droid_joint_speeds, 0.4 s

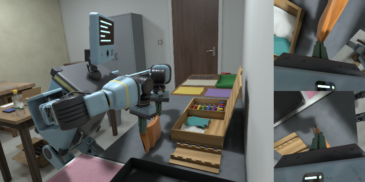R joints 140 31 -92 105 -71 94 -1, 471 -113 117, -9 -1 -100, -96 25 8, 3. L joints 136 28 -87 104 -74 97 1, 470 94 118, -8 0 -100, -97 -23 7, 2. Torso joints 273. Base. Camera 821 -790 495, -45 86 -25, 89 45 -9

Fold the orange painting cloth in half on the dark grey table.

[0.07, 0.10, 0.06, 0.42, 0.01, -0.05, 0.32, 0.96, 0.11, 0.09, 0.01, 0.41, 0.05, -0.09, 0.32, 0.96, -0.001, 0.000, 0.000, 0.000]
